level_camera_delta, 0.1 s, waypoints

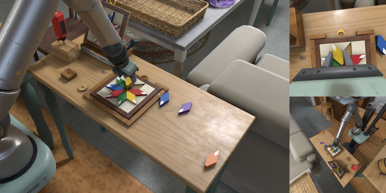R -60 761 838, 23 93 28, 78 0 -63, 33. Base. Camera 809, 0 72 69, 100 0 0

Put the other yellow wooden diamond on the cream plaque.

R500508498500501500467 B501500500
